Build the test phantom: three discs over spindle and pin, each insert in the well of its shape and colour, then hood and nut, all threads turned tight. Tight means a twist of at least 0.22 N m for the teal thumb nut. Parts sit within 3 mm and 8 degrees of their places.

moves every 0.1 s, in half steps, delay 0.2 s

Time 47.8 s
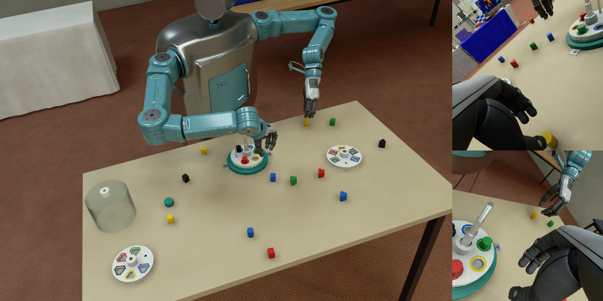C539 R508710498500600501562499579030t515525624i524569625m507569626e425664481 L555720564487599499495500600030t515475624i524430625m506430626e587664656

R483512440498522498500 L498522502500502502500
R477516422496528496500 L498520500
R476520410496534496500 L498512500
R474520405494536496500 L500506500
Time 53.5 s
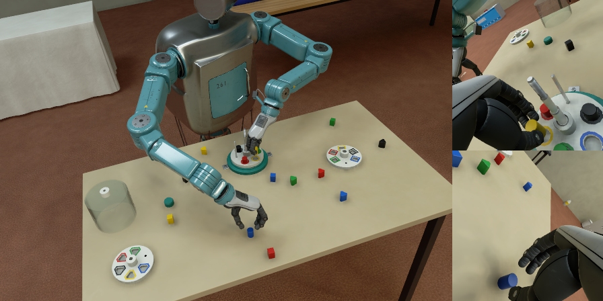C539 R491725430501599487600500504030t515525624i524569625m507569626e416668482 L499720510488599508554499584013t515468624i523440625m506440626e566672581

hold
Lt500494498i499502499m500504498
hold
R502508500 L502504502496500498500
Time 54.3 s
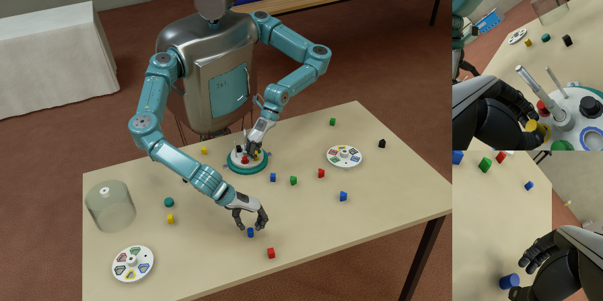C539 R491727430501599486600500505030t515525624i524569625m507569626e417669482 L500722510491599504555502584013t515468624i524440625m506440625e566673582

R500518500 L500512500t500491498i499504499m500506498
R500510500 L500512500t500492498
R500504500 L500512500t500493498i499503499m500505498
Lt500495498i499502499m500504498
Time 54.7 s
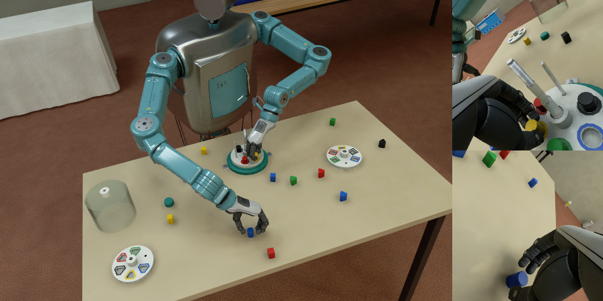C539 R491731430501599486600500505030t515525624i524569625m507569626e418671482 L500724510491600503555502584013t515468624i524441625m506440626e566674582

Lt500497499i500501500m500504499
Lm500503499
Lt500494498i500502499m500505498
Rt500503500i500497500m500496500 Lt500495499i499502499m500503499
Rt500505500i500495500m500494500 Lt500498500i500501500m500501500
Ri500495500m500494500 Lt500501500i500499500m500499500
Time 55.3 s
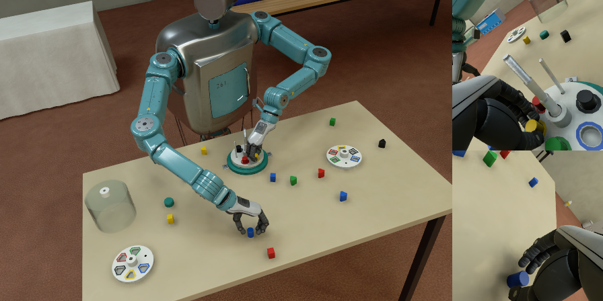C539 R491731430501599486600500505029t515525624i524569625m507569626e418671482 L500725510491600503555502584013t515468624i524441625m506440626e566675582

Rt500504500i500495500m500495500 Lt500502500i500498500m500499500
Rt500504500i500496500 L500498500t500502500i500497500m500498500
Rt499500500i500499500m500498499 L500482500t500503500i500497500m500497500
Rt500506498i500497499m500496498 L504462500500496500500t500506500i500493500m500493500
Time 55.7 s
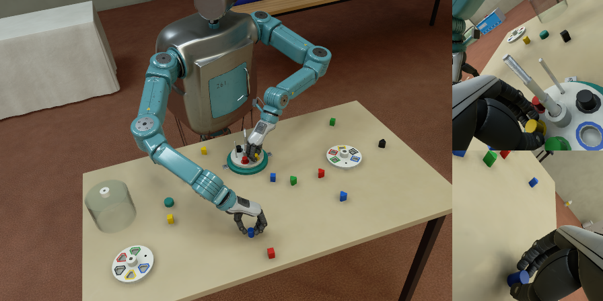C539 R491731430501599486600500505016t515530624i524562626m507562626e418671482 L500725510491600503555502584017t515470624i524438625m506438626e566675582

Rt501512496i499494498m499493497 L526450500500482498500t500511500i500489500m500488499
Rt501510497i499496498m499495498 L552452501500470498500i500489500m500489499e530464521
Ri499495499 L576470499500464498500
R502498500 L590488500500462498500t500502500
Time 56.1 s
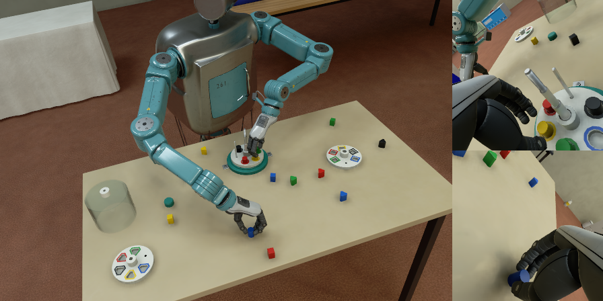C539 R491731430501599486600500505013t516532624i524561625m506560625e418671482 L503718510491600502548502588035t515478624i524429625m506429625e568672583

R500482502500498500500t501509498m500495499e496486496 L594502500500460496500
R500462508500496500500i499495498m500494498e488476496 L594508502500460496500
R499444530500492500500e472470497 L594510502500460496500
R501434556502486500500m500496498 L594512502500460496500
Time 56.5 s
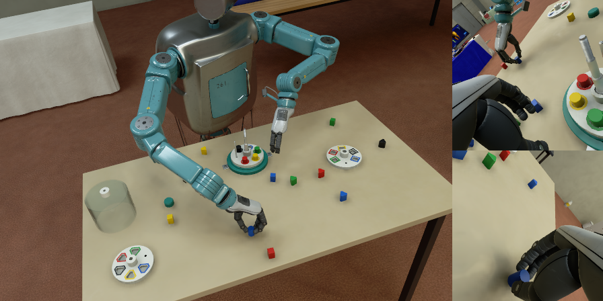C539 R491727431501599485600500506013t516532624i523560625m506559625e417668482 L524716510493600500518501598043t515482624i524425625m506424625e576668592

R501436578500484500500t500508498i500496499 L594512502502460496500
R502446590500484500500 L594512500502460496500
R502452596502484500500t500509498 L594512500502460496500
R502456600502484500500 L594514500500462496500
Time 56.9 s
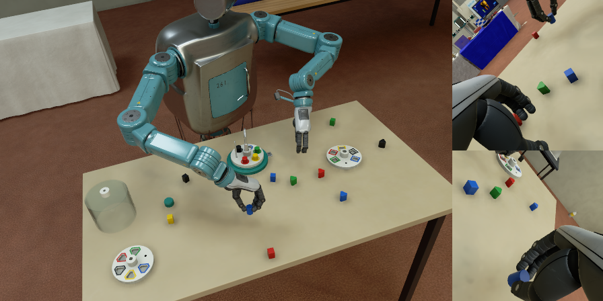C539 R492714445503599485599500517013t516532624i524560625m506559625e407663483 L544718510496600499488500599043t515482624i524425625m506424625e580669599

R504458602502482500500t500508498m500496499 L594512502502460496500e510498514
R504458600502482500500t500507498e476480506 L592512500502460496500e506494508
R504458600502484500500t500506498i499497499m500497499 L592510500502462496500
R502458600502484500500t500505498 L588512502502464496500
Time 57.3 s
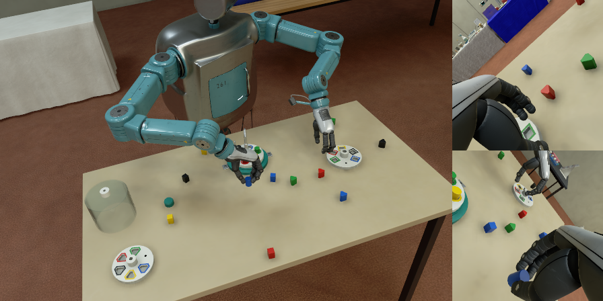C539 R492705467504599486596500529013t516532624i524560625m506560625e400659484 L564721510498600499460500592043t515482624i524425625m506424625e582669602

R502458600502482500500t499504499i499498499m500498499 L570510501502470498500
R502460600502482500500t500505499 L548506499500480498500
R504460600502484500500t500508498i499496499m500496499 L524502498500490498500
R504458600502484500500t500510497m500496498
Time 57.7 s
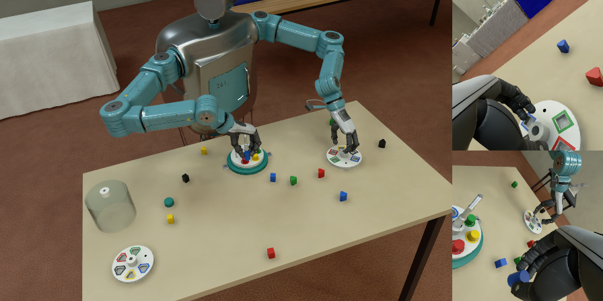C539 R493697488506599487592500540014t515531624i523561625m506560625e398656485 L579723510499600500442499581043t515482624i524425625m506424625e582669602

R504458600502484500500
R502462600502484500500t500509498i500495499e526476492
R502474600500484500500t500508498
R502492598500484500500
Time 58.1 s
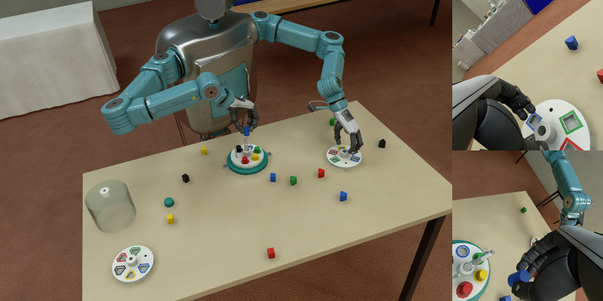C539 R493688509508599488587500550013t515532624i524561625m506560625e402652484 L580723510500600501440499580043t515482624i524425625m506424625e582670602

R503524578502484500500t501507498i499496499m500496499
R503556552502486500500t501506499i499497499
R502584526502492500500t501505499m500497499
R500600508t500504499i499498499
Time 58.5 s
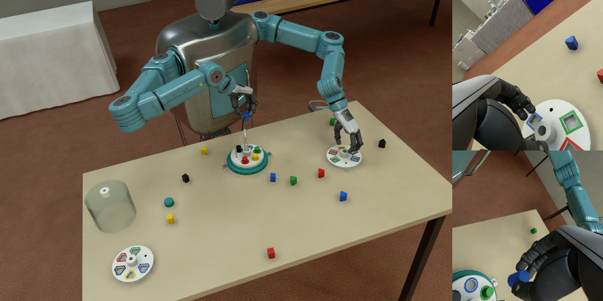C539 R494690525509599488581500558013t515532624i524560625m507560625e408651482 L580723511500600501440500580043t515482624i524425625m506424625e582670602

R498606502500498500500t500503499m500498499
R500600500i500499499e496542504
R500578500m500499500
R500552500t500506499i500498500m500498500
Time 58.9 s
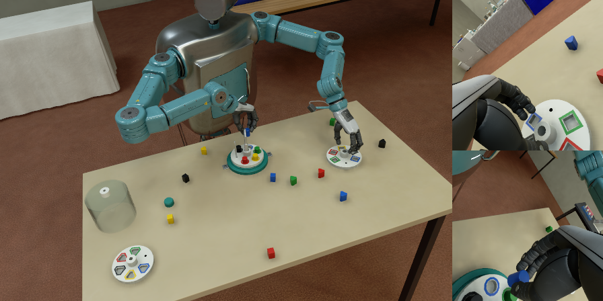C539 R494713527509599489579500561014t515531624i523560625m507560625e409663482 L580723510500600501440500580043t515482624i524425625m506424625e582670602

R500528500t501508498i499496499m500497499
Rt501508498m500496498
Rt500506498
Rt500505499i500497499m500497499
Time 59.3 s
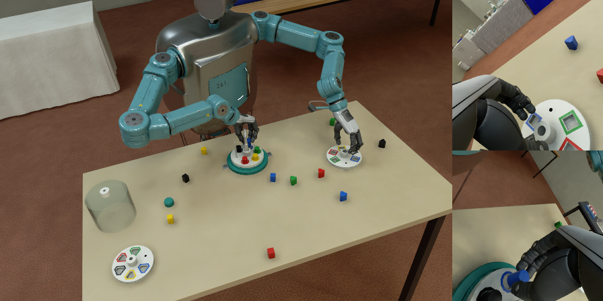C539 R494721527509599489579500561013t515532624i524560625m507560626e409666483 L580723510500600501440499580043t515482624i524425625m506424625e582669602

Rt500505499 L500502500
R500504500502500500500 L500508500
R500508498 L500516498498500500500
R500510498502500500500t501505499i499498500m499498499 L500524498
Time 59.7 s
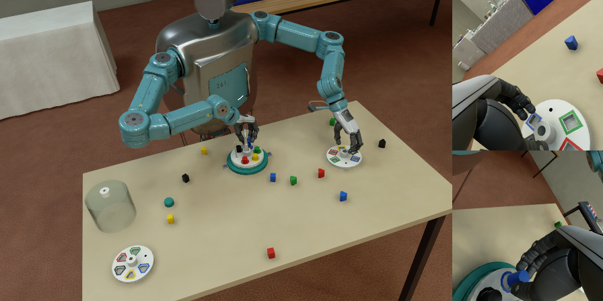C539 R494721527509599489579500561014t515531624i524560625m507560626e409666483 L580723510500600501440500580043t515482624i524425625m506424625e582670602

R500510500t501504499 L500528500
R500510500 L500526500
R500512500t500503499i500498499m500499499 L498518500
R500512500t500502499i500499499 L500510500
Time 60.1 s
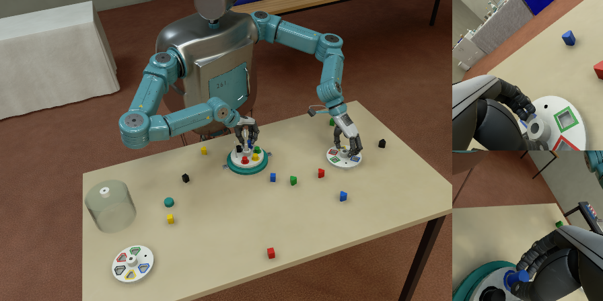C539 R494723527509599490579499561014t516531624i524561626m506560626e408667483 L580728510500600500440500580043t515482624i524425625m506424625e581672602

R500514500m500499500 L500504500
Rt500504499i499498500m500498500
Rt500507498i499496499m500497499
Rt500509498m500496498
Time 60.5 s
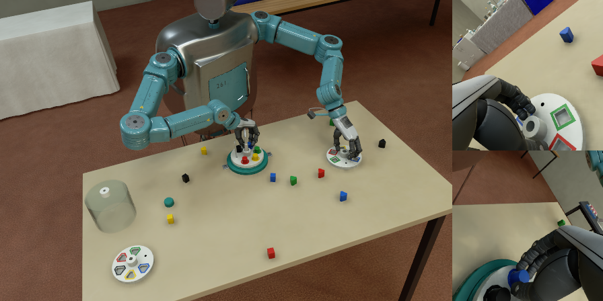C539 R494725527509599490579499561014t516531624i524561625m506560626e408669483 L580730510500600500440500580043t515482624i524425625m506424625e581673602

Rt500508498
Rt500505499i500497499m500498499 Lt500497500i500503500m500502500
Rt500502500i500499500m500499500 Lt500495500i500505500m500504500
Rt500499500i500501500m500501500 Lt500495500m500504500
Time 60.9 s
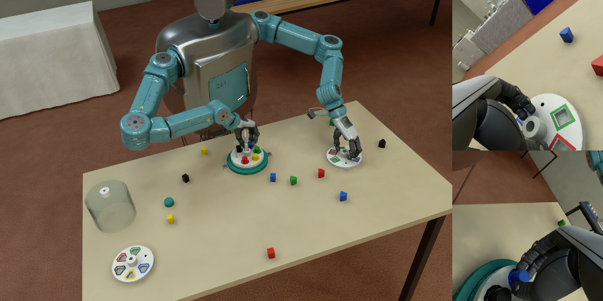C539 R494725527509599490579499561013t515532624i524560625m506559625e408669483 L580730510500600500440500580043t515482624i524425625m506424625e581673602

Rt500499500i500502500m500501500 Lt500496500i500505500m500504500
R500498500t500498500i500502500m500502500 Lt500497500i500505500m500504500
R500482500t500497500i500503500m500503500 Lt500497500i500505500m500504500
R500458500t500494500i500506500m500507500 Lt500497500i500505500m500504500
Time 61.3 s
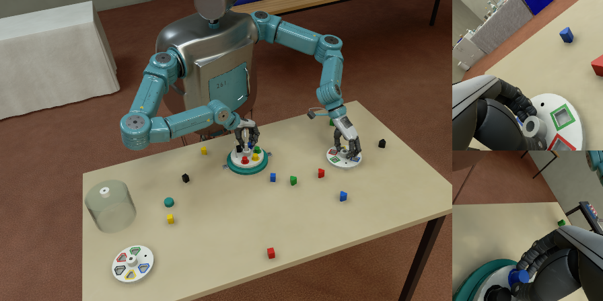C539 R494725527509599490579499561017t515530624i524562625m506561626e408669483 L580730510500600500440500580030t515476624i524432625m506430625e581673602

R500430500t500496500i500506500m500507500 Lt500496500i500505500m500504500
R500408498500502500500 Lt500501500i499500500m500504500
R500400496502508500500t500499500 Lt500499500i499502500m501500500
R502404490502516502500e498448496 Lt501489497i499506498m500503498
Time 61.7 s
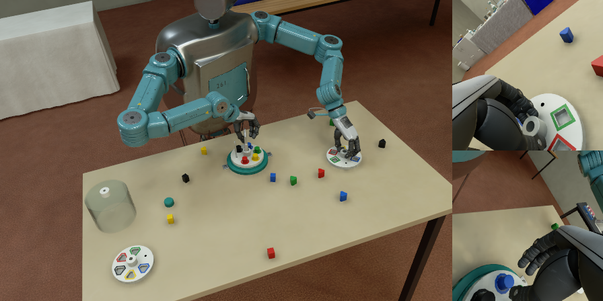C539 R494712526509599490580499560028t515525624i524569625m506568626e408663482 L580730510500600500440500580026t515475625i524435626m506434625e581673602

R503420470504526504500 Lt502479494i499510497m499507497
R505440446504534504500 L500498500t502477493i498512496m499509496
R507466428506538502500 L498482500500502500500t502478493m500510496
R510484418506540502500 L492462500500508500500t502478493i498512496
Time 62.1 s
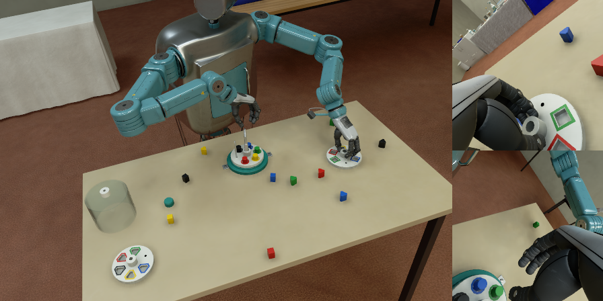C539 R494695520506599491589499546029t515525624i524569625m506569626e406654482 L580730510500600500440500580023t515473624i524436625m506435625e581673602

R508498414504538502500 L472442501500518500500t502476492i498513496m500511496e512466506
R508506412504538502500 L448430503500528500500i498514496
R508510412504538500500 L426430505500534500500t503475492m499511496
R508512414504538500500 L414438506500536500500
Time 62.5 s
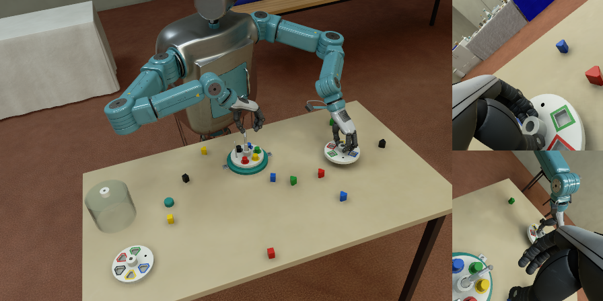C539 R496693503502600494598499519029t515525624i524569625m506569626e402654483 L574719511500600500451500587022t515472624i524436625m507435625e583668603

R508512414504538500500 L406448506500536502500
R508512414504538500500e500498500 L404452506502534502500
R508512414504538500500 L404454506502534500500
R508510414502538500500 L402452506500536500500
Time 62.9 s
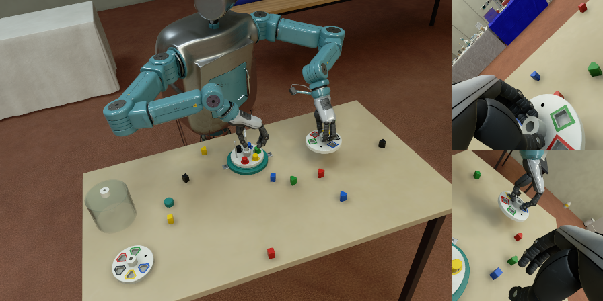C539 R498696484500600498600499491029t515525624i524569625m506569626e402655484 L555708512500600500474500597022t515472624i524436626m506435625e582663601

R508512414504538500500 L404456508500536502500e488474474
R508512414504538498500 L404454506500536502500
R508512414502538498500 L404454506500534500500
R508510414502540498500 L402454506500534500500
